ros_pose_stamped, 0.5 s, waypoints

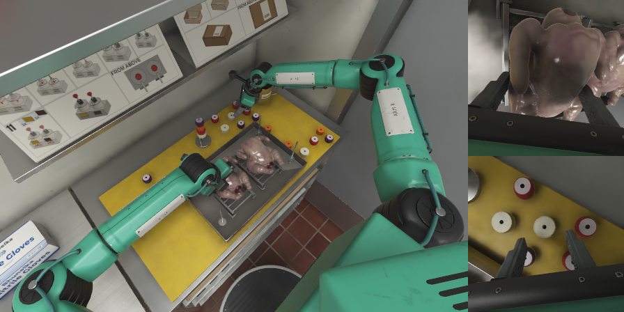R 715 -425 75, 33 27 -91, 63 -78 0, 55. L 485 -145 113, -1 -42 -91, -4 -91 42, 96. Base. Camera 212 73 856, 38 -36 -86, -69 -72 0
right_pose: {position: {x: 0.7150, y: -0.4246, z: 0.0750}, orientation: {x: -0.920, y: -0.327, z: -0.202, w: 0.072}}
right_gripper: {position: 0.0550}
left_pose: {position: {x: 0.4854, y: -0.1453, z: 0.1133}, orientation: {x: 0.977, y: -0.023, z: -0.003, w: 0.213}}
left_gripper: {position: 0.0963}
base: {forward: 0.0000, left: 0.0000, turn_left: 0.000}

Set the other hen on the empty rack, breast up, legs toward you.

right_pose: {position: {x: 0.7148, y: -0.4243, z: 0.0752}, orientation: {x: -0.920, y: -0.327, z: -0.202, w: 0.072}}
left_pose: {position: {x: 0.4815, y: -0.1445, z: 0.0836}, orientation: {x: 0.977, y: -0.016, z: -0.002, w: 0.214}}
left_gripper: {position: 0.1100}
base: {forward: -0.0001, left: 0.0000, turn_left: 0.000}
